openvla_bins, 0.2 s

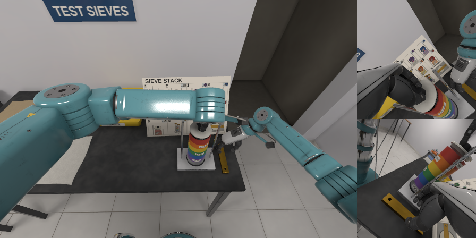R 214 139 683, 0 67 74, -100 1 -1, 42, tips 15 18 124, 21 76 125, 4 76 125. L 82 21 534, 3 65 76, 2 76 -65, 15, tips 15 -31 125, 21 -61 126, 4 -61 125. Base. Head 0 48. Camera 1448, 0 -67 -74

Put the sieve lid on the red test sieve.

128 128 128 128 128 128 114 128 128 128 128 128 128 128 128 128 128 130 130 130 129 127 1 128 128 128 128 128 128 128 128 128 128 128 128 128 128
